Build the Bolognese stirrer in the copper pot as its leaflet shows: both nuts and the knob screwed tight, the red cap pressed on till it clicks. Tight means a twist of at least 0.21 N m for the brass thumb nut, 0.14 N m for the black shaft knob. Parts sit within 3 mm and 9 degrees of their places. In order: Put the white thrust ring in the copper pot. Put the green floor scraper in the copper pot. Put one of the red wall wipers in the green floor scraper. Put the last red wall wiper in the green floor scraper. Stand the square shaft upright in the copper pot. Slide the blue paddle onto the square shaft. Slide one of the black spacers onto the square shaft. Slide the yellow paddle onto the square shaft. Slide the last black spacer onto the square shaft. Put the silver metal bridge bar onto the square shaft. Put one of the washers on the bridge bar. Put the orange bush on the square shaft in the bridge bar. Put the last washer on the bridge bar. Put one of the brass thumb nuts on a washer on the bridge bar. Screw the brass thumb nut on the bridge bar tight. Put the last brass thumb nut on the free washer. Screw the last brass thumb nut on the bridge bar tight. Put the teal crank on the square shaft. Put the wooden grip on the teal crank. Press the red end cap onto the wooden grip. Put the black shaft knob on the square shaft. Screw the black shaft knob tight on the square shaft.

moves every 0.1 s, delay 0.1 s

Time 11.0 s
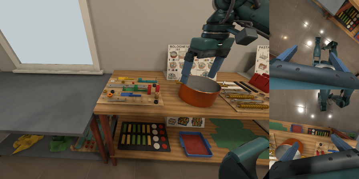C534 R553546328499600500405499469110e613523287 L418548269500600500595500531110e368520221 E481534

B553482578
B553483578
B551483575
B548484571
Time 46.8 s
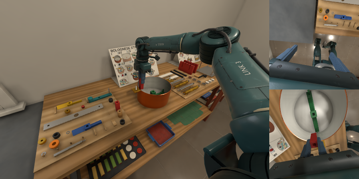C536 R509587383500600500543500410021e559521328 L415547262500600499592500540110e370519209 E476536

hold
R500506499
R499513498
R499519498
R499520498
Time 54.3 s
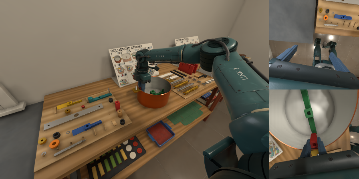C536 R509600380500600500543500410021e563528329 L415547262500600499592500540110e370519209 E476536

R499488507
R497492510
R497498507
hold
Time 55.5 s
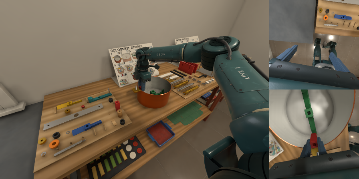C536 R509598379499600500543500410021e563527329 L415547262500600499592500540110e370519209 E476536

R500504500
R500505500
R500505500
R500505500
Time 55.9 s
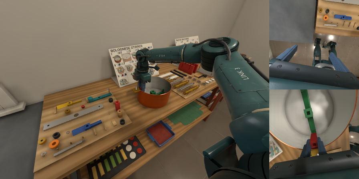C536 R509600379500600499543500410021e563528329 L415547262500600499592500540110e370519209 E476536

R500505500
R500507500
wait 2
R500498501
R500490502
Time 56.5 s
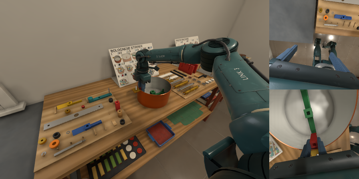C536 R509600379500600500543500410021e563528330 L415547262500600500592500540110e370519209 E476536

R498488507
R497492510
R497498508
hold
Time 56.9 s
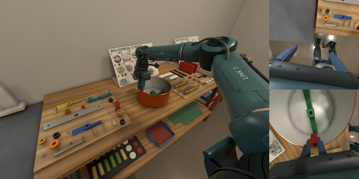C536 R509597382500600499543500410021e561527329 L415547262500600499592500540110e370519209 E476536

hold
hold
R502501497e502496499
R503502493500501500500
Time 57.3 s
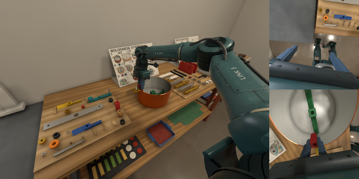C536 R508597382500600500543500410021e560528330 L415547262500600499592500540110e370519209 E476536

R504503492
R503503494
R502502497
R501501499
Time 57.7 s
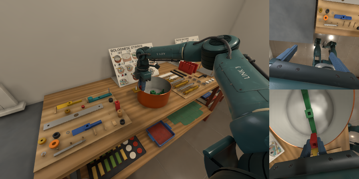C536 R510598380500600500542500409021e563526329 L415547262500600499592500540110e370519209 E476536

R500501500
hold
hold
hold
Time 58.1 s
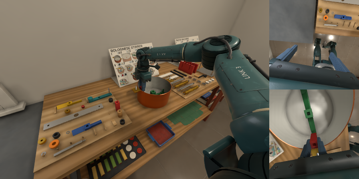C536 R510598379500600500542500409021e563526329 L415547262500600499592500540110e370519209 E476536

R500501500
R500503500
R500505500
R500505500
R500505500
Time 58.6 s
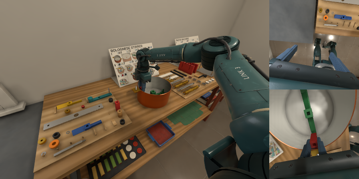C536 R510600379500600499542500409021e563527329 L415547262500600499592500540110e370519209 E476536

R500505500
R500504500
hold
hold
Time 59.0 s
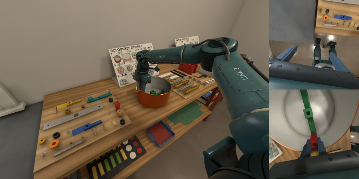C536 R510602379500600500542500409021e563528329 L415547262500600499592500540110e370519209 E476536

hold
R500505500
R500510500
R500512500
R500509500
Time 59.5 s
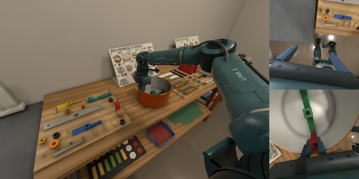C536 R510604379500600499542500409021e563529329 L415547262500600499592500540110e370519209 E476536

R500505500
hold
hold
hold
R500500500500500500514
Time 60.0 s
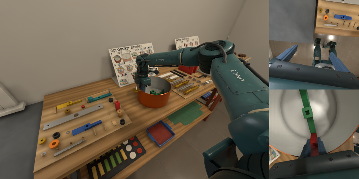C536 R510606379500600500542500409021e563530330 L415547262500600499592500540110e370519209 E476536

R500500500500500500508
hold
hold
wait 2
R500491500
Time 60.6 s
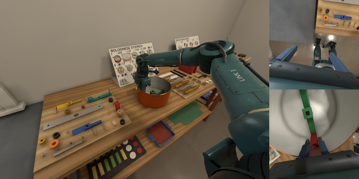C536 R510606379500600500542500409029e562530330 L415547262500600499592500540110e370519209 E476536

R500481500
R500469500
R499463499500498500500
R491458494500485500500
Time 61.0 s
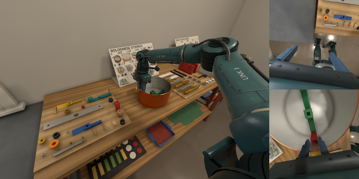C536 R510599379500600500542500409029e563527329 L415547262500600499592500540110e370519209 E476536

R482460487500471500507
R472473481500461500500
R467490478500456499500
R467503478500454499500e482498502
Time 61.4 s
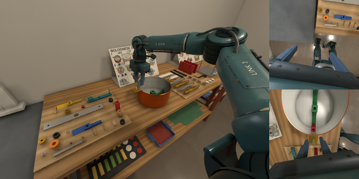C536 R503584375500600500572500430036e562521328 L415547262500600499592500540110e370519209 E476536

R468508479499454500500
R470511480499455500500
R470514480500457500500
R472515481500461501500
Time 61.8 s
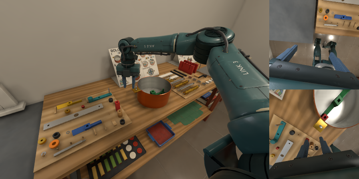C536 R489586366501600500599499490036e554522329 L415547262500600499592500540110e370519209 E476536

R474515482499466500500
R477514485500472500500
R480515487500478500500
R485513490500487501500
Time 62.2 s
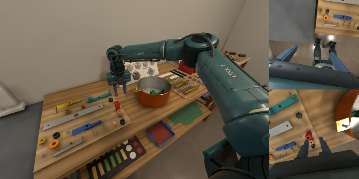C536 R478592358501600500592499539036e547525330 L415547262500600499592500540110e370519209 E476536

R490510494500494501500
R495505497
R499502499500499500500
hold
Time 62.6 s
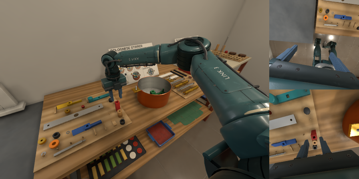C536 R473596355500600500586500551036e544528330 L415547262500600499592500540110e370519209 E476536

hold
R500508500
R500516501
R500522501
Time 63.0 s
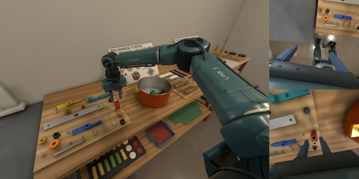C536 R474599355500600500586500551036e544528331 L415547262500600499592500540110e370519209 E476536

R500522501
R500519500
R500513500e498502500
R501507500
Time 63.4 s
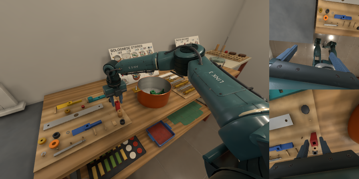C536 R473607355500600500586500551036e543533331 L415547262500600499592500540110e370519209 E476536

R500502500
hold
R500500500500500500475
hold
hold
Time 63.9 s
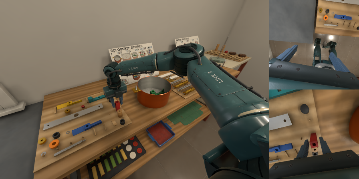C536 R474608355500600500586500551036e542532331 L415547262500600499592500540110e370519209 E476536

hold
hold
hold
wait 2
R500491500
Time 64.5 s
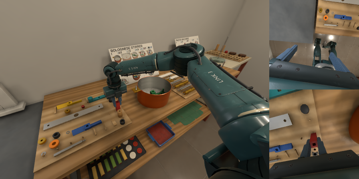C536 R474608355500600500586500551021e542532331 L415547262500600499592500540110e370519209 E476536

R500480500500499500500
R502467501500496500500
R506459503500492500500
R515453507499486500500
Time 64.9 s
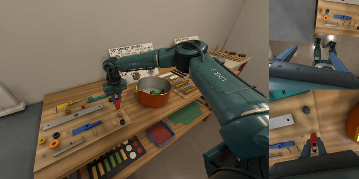C536 R474601355500600500585500553021e543529331 L415547262500600499592500540110e370519209 E476536

R524452512499481499500
R535456518499477500500
R543463521499474500500
R550472524500472500500
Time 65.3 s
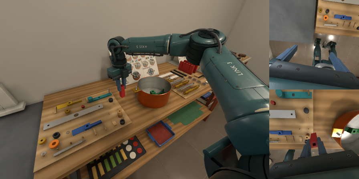C536 R484581360500600500568500573021e552522329 L415547262500600499592500540110e370519209 E476536

R552480526500470500500
R554488527499469500500e531501494
R555493528499469499500
R555498528500469499500
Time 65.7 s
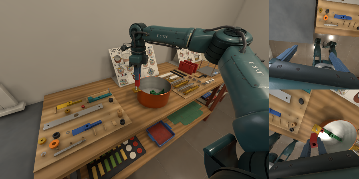C536 R505572371500600500531500595021e566521327 L415547262500600499592500540110e370519209 E476536

R555503528500470500500
R554509527500472500500
R552513526500474500500
R546516524500478500500
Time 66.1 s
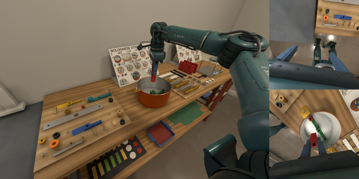C536 R529573383500600500489500599021e576525325 L415547262500600499592500540110e370519209 E476536

R539519520500482500500
R530521515501487500500
R521521511501491500500
R512518507500494500500
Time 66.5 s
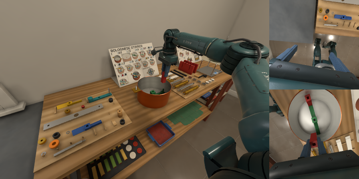C536 R546581391500600500463500593021e580530324 L415547262500600499592500540110e370519209 E476536

R506515503
R502508501
hold
hold
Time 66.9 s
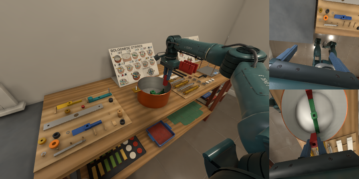C536 R549587393500600500458500591021e580533325 L415547262500600499592500540110e370519209 E476536

hold
hold
R499500500
hold
R499500500
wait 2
R501506505
R502513510
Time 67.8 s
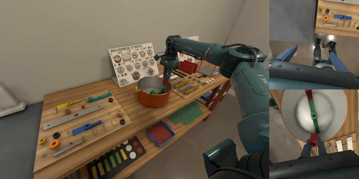C536 R549587393500600500458500591021e580533325 L415547262500600499592500540110e370519209 E476536

R502519512
R502520511
R501517507
R500512503501500500500
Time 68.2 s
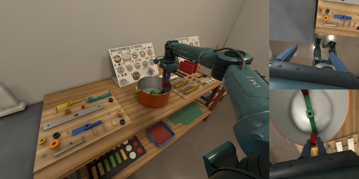C536 R550595398500600499458501591021e575536327 L415547262500600499592500540110e370519209 E476536

R500507500
hold
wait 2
R500501501
R500502501
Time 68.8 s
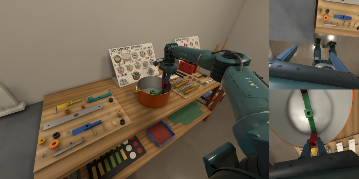C536 R550597398500600500458500591021e575538327 L415547262500600499592500540110e370519209 E476536

R500504500
R500505500
R500505500
R500504500
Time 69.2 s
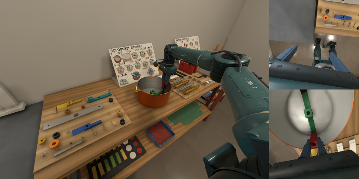C536 R550599398500600500458500591021e575539327 L415547262500600499592500540110e370519209 E476536

R500504500
R500505500
R500505500e499498500
R500504500
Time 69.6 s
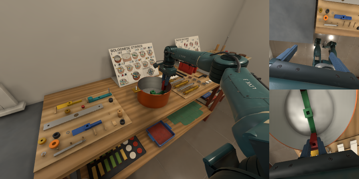C536 R550601398500600500458500591021e575539327 L415547262500600499592500540110e370519209 E476536

hold
R500501500
hold
hold
R500505500
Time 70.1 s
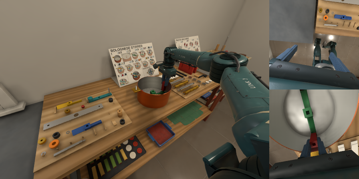C536 R550602398500600500458500591021e575539327 L415547262500600499592500540110e370519209 E476536

R500510500
R500512500
R500509500
R500505500
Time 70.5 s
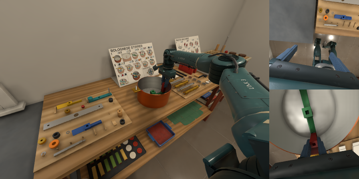C536 R550605398500600500458500591021e574540328 L415547262500600499592500540110e370519209 E476536

hold
hold
hold
R500500500500500500515
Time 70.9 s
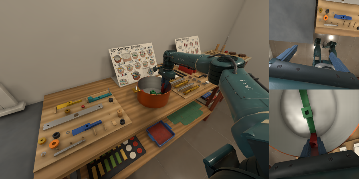C536 R550606398500600500458500591021e574541328 L415547262500600499592500540110e370519209 E476536

R500500500500500500508
hold
hold
hold
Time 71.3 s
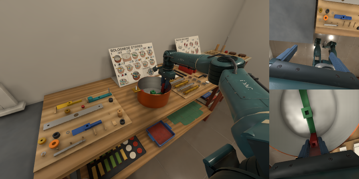C536 R550606398500600500458500591029e574541328 L415547262500600499592500540110e370519209 E476536

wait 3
R500490500
R500478500
R499464499500501500500
R496458496500503499500
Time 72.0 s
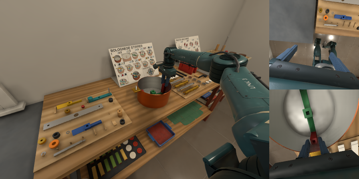C536 R550600398500600500459500591029e575539328 L415547262500600499592500540110e370519209 E476536

R481462484501511497500
R465473471501521496490
R455486461501528494500
R453496458501533493500
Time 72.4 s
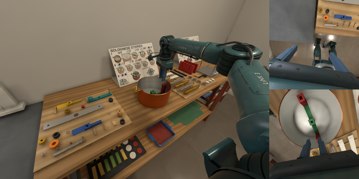C536 R540586390504600501478500598020e577531326 L415547262500600499592500540110e370519209 E476536

R451503457500537492500e483489504
R451506457499540492500
R449508456497543492500
R450509455496545492500
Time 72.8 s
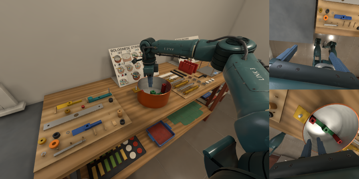C536 R519587372515599495532499595019e571527327 L415547262500600499592500540110e370519209 E476536

R449510455495547492500
R449511455494548493500e463502506
R448512455492549495500
R447512455491549496500
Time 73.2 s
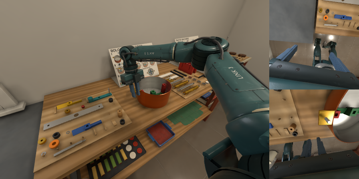C536 R498592353516596476585500553019e556528330 L415547262500600499592500540110e370519209 E476536

R446513455491549498500
R445514456491548499500
R445514458491546501500
R445515459492544503500e492506501
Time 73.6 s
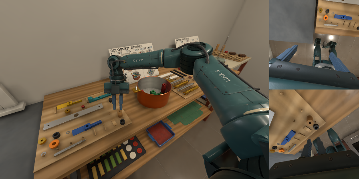C536 R475597334495591458599499487019e547531331 L415547262500600499592500540110e370519209 E476536

R445516460493541504500e492503500
R446516462494538505500e487500499
R450515466495532505500e483499498
R456513470497526505500e478497497
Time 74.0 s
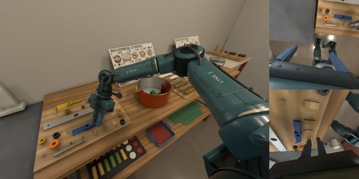C536 R452604317467585460576499435019e542533331 L415547262500600499592500540110e370519209 E476536

R464512475498520504500e477496496
R471510480499515503500e477495495
R479509486500509502500
R486507491500505502500
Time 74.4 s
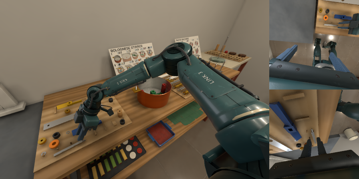C536 R438608307454583468557499418019e533532330 L415547262500600499592500540110e370519209 E476536

R493504496
hold
hold
R500500500
R500501500500500500503
